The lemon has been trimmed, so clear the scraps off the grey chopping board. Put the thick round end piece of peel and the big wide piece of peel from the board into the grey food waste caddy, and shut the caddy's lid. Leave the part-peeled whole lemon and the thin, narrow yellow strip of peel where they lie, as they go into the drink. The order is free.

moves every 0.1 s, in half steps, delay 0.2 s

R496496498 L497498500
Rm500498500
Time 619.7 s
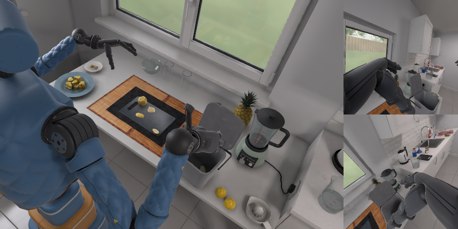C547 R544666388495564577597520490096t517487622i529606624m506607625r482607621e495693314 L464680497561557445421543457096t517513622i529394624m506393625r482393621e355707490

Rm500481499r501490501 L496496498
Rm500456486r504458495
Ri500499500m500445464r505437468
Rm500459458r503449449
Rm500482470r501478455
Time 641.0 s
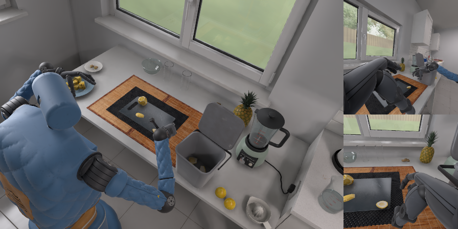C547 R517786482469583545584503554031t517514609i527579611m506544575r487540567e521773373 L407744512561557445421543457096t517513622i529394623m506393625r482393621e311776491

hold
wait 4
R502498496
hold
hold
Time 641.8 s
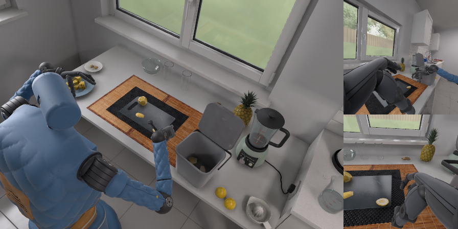C547 R517790483470584545585502553031t517514609i527579611m506544575r487540567e519776373 L407744512561557445421543457096t517513622i529394623m506393625r482393621e311776491

R499496498
hold
R498498501
R490504513497496497500
R481512530493494495500
R472522545488490492500
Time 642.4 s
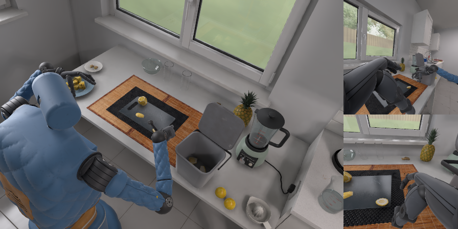C547 R517790483470584545585502553031t517514609i527579611m506544575r487540567e519776373 L407744512561557445421543457096t517513622i529394623m506393625r482393621e311776491

R469530550485486492500
R471536543488488492500
R478542532491492492500
R486542520
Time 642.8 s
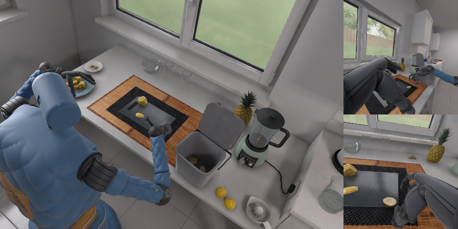C547 R512795492471589536580502559031t517514609i527579611m506544575r487540567e517777385 L407744512561557445421543457096t517513622i529394623m506393625r482393621e311776491

R493538511499498498500
R497530503
R499522498 L500498497
R499510498
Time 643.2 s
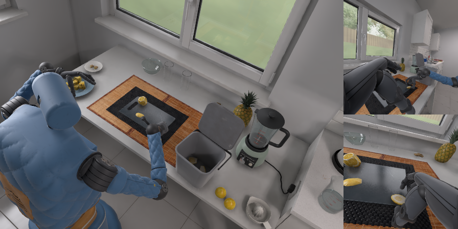C547 R508805497473591530578503563031t517514609i527579611m506544575r487540567e513780390 L407744512561557445421543457096t517513622i529394623m506393625r482393621e311776491

hold
hold
Rt500503498i500498498
Rt500505498i500496498
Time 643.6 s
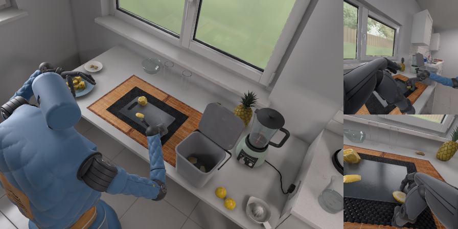C547 R508808497473591530578503563031t517514609i527579611m506544575r487540567e512781390 L407744512561557445421543457096t517513622i529394623m506393625r482393621e311776491

Ri500496499
Rt500505500i500495500
Ri500495500
Rt500503500i500495500
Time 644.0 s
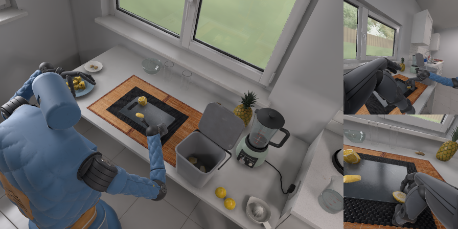C547 R508808497473591530578503563025t517518607i527575609m506544575r487540567e512781390 L407744512561557445421543457096t517513622i529394623m506393625r482393621e311776491

Rt500502500i500495500
Rt500502500i500495500
Rt500502500i500495500
Rt500503500i500495500
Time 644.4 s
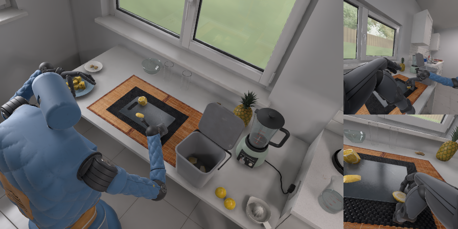C547 R508808497473591530578503563018t517522607i526569609m506544575r487540567e512781390 L407744512561557445421543457096t517513622i529394623m506393625r482393621e311776491

Rt500500499i500499499r500500499
Rt501502499i500498498m500500497r500500497
Rt500502499
R499488498t500504499i500497499m500500497r500500497
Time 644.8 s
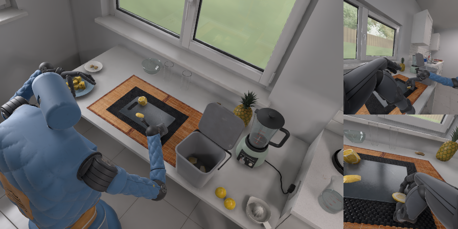C547 R508808497473591530578502563015t517523608i526565609m506544575r487540567e512781390 L407744512561557445421543457096t517513622i529394623m506393625r482393621e311776491

R499476498t500503500m500500497r500500497
R500468497i499496499m500500497r500500497e509486508
R500462497m500500497r500500497e511484509
R500452497m500500497r500500497e512482514
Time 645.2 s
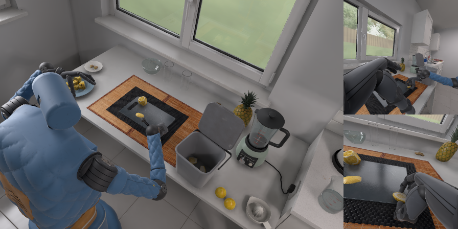C547 R508806497473591530578503563013t517525607i526566609m506544571r487540563e513780390 L407744512561557445421543457096t517513622i529394623m506393625r482393621e311776491

R499442498i500495498m500500497r500501498
R499446498t501500500i500496499m500501498
R500458497t500499500i500497499m500501500r500501500
R500476497m500500502r500500501
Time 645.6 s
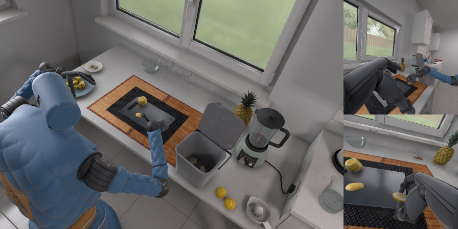C547 R508796497473591530578502563012t517526607i526565609m506544567r487541559e515776392 L407744512561557445421543457096t517513622i529394623m506393625r482393621e311776491

Rr500500502
Rt500501500
hold
R502496496
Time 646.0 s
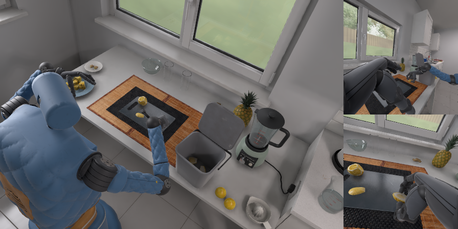C547 R508791497473591530578502563013t517525607i526565609m506544568r487541560e516775394 L407744512561557445421543457096t517513622i529394623m506393625r482393621e311776491

R514482488
R527466479500502503500
R539448469501502507500
R546436458499502508500
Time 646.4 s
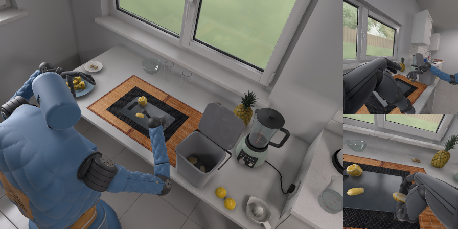C547 R510788495473591530578503562013t517525608i526565609m506544568r487541561e517774393 L407744512561557445421543457096t517513622i529394623m506393625r482393621e311776491

R552428450499502508500
R554426446501502510500
R554426443502502512500
R554428440502504512500
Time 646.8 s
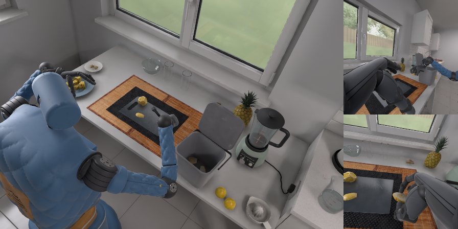C547 R521774486467589531579508561013t517525608i526565609m506544568r487541561e523768388 L407744512561557445421543457096t517513622i529394623m506393625r482393621e311776491

R556430439501504510500e526458459
R557434438499502511500
R559440434500502513500
R558448429500504513500
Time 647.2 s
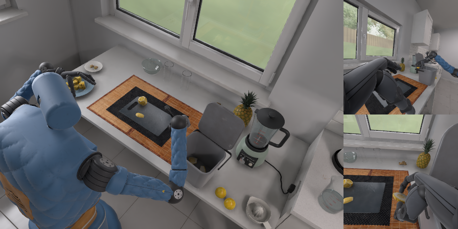C547 R533759473461586533580514559013t517525608i526565609m506544568r487541561e529759378 L407744512561557445421543457096t517513622i529394623m506393625r482393621e311776491

R558462427501504510500
R558478429501502510500
R552504435501502510500
R544530444499502508500
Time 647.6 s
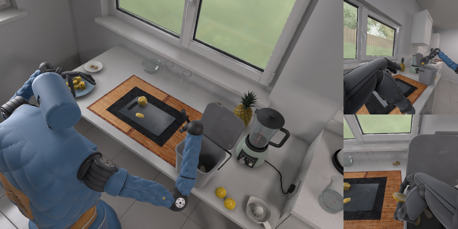C547 R546749458454582535579520557013t517525608i526565609m506544568r487541561e532752367 L407744512561557445421543457096t517513622i529394623m506393625r482393621e311776491

R535558455501502507500
R525580465501504507500i500497498
R516590476500504506500i500496498
R510586484498502504500t501502499m500500499r500500499
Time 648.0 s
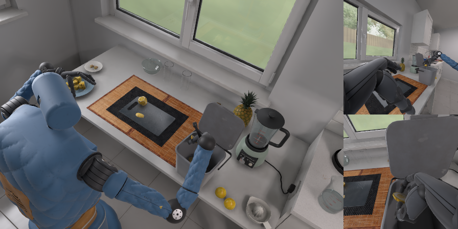C547 R555758447449578536579525556013t517525608i526565609m506544568r487541561e530753355 L407744512561557445421543457096t517513622i529394623m506393625r482393621e311776491

R505572490r500500498
R500554494500500500500m500500498
R497534497t500501500i500495498r500501498
R497520497
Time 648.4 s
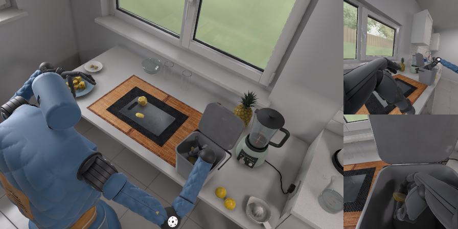C547 R557776444447577536579528555012t517526607i526565609m506544567r487541560e525759350 L407744512561557445421543457096t517513622i529394623m506393625r482393621e311776491

R499508498
hold
hold
hold
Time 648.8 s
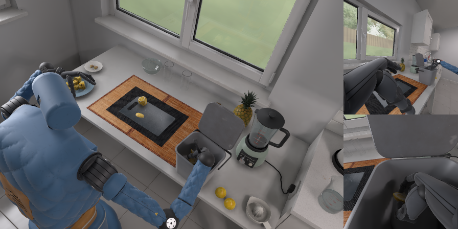C547 R557781444447577536579528555012t517526607i526565609m506544566r487542558e523761349 L407744512561557445421543457096t517513622i529394623m506393625r482393621e311776491

hold
hold
R497498500
R496498501
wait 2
R497496497
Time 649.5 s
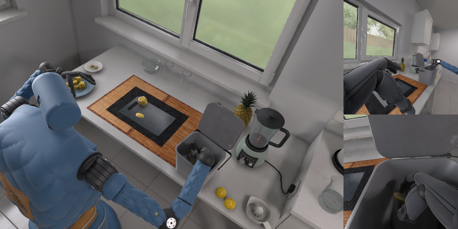C547 R557781444447577536579528555012t517526607i526565609m506544566r487542558e523762349 L407744512561557445421543457096t517513622i529394623m506393625r482393621e311776491

Rm500501499
Rt501499503i500500504m500499503r500499501
Rt500489512i501514514m500500522r501495513
Rt499476515i503531515m500523550r501504543
Rt500470511i503537507m500549553r498538560
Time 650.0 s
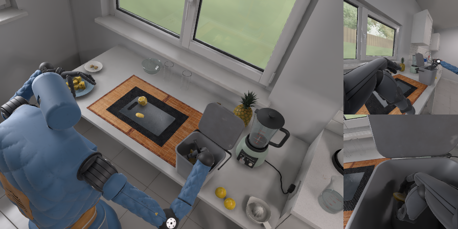C547 R557781444447577536579528555012t517526608i526565611m506544566r487542558e523762349 L407744512561557445421543457096t517513622i529394623m506393625r482393621e311776491

Rt500473503m500561533r495566546
Rm500543509r495555519
hold
Rt500497499i500502500m500506499r499511498
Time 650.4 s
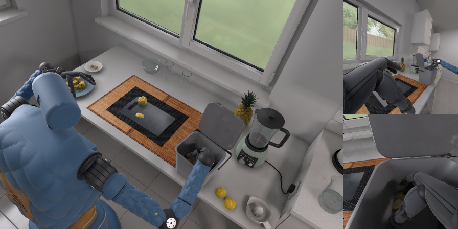C547 R557781444447577536579528555083t517495623i529603624m506587625r485574621e523762349 L407744512561557445421543457096t517513622i529394623m506393625r482393621e311776491

Ri500501500r499508499
R502492499t500504501i499490501m500495500r500496499
R506480498t500510502i498484502m500489500r501489500
R510464497t500515502i499486501m500488500r501489500
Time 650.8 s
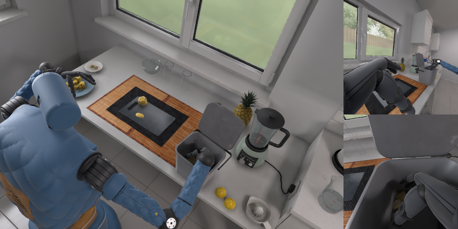C547 R557781444447577536579528555096t517487622i529607623m506606625r482605621e523762349 L407744512561557445421543457096t517513622i529394623m506393625r482393621e311776491

R516450497t500514501i499488500m500488500r501489500
R522434495503500497500t500511500i499490500m500488500r501489500
R528418492506502495500t500509500i499489500m500488500r501489500
R531410490508502494500t500510500i500496500m500489500r501490500
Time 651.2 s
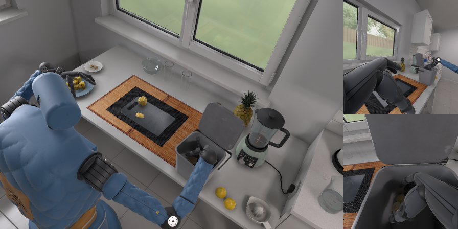C547 R559774444447577536579528555072t517502624i527588625m506593625r483592621e526759351 L407744512561557445421543457096t517513622i529394623m506393625r482393621e311776491

R532406488506502492500i500496500m500495500r500495500
R535406489508502491500t500502500m500496500r500497500
R536408487511502491500t500502500
R538408486511504491500i500498500
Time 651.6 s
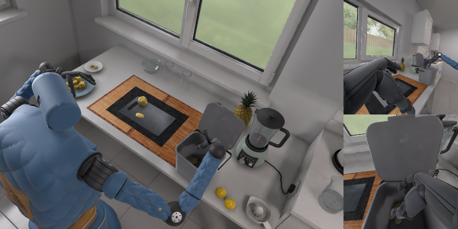C547 R567755442452578541581522555050t517513624i527580625m506580625r485579621e530751353 L407744512561557445421543457096t517513622i529394623m506393625r482393621e311776491

R539408487509504489500t500506499i500496499m500498499
R539408487509504489500t500501500i500500499m500500499
R541412489509502489500i500502500m500501500
R544414494509502489500t500498500m500501501
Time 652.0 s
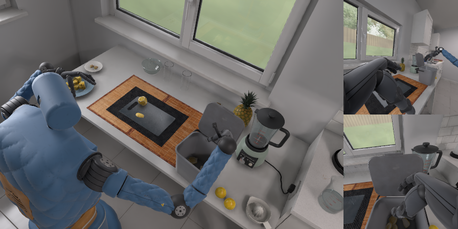C547 R576735439458578547583512554045t517516624i526576625m506578624r485579621e533743358 L407744512561557445421543457096t517513622i529394623m506393625r482393621e311776491

R550416500509504489500
R553422507508504491500
R552434518508504491500
R550452534508504491500
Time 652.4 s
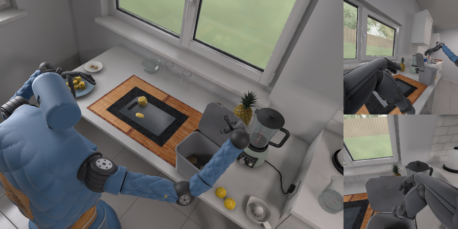C547 R587716438465577553585502553046t517515624i526578625m506578625r485579621e537733367 L407744512561557445421543457096t517513622i529394623m506393625r482393621e311776491

R547474549506502492500
R539492558506502492500
R529504559506504492500
R520510548
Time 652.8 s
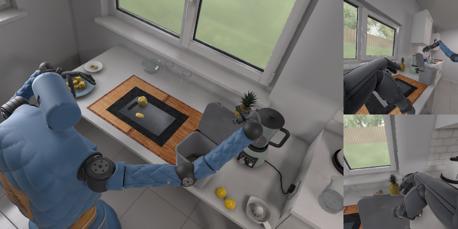C547 R599706445470576558585494552046t517515624i526578625m506578625r485579621e537719380 L407744512561557445421543457096t517513622i529394623m506393625r482393621e311776491

R511510535503502497500
R505506522503502497500
hold
hold
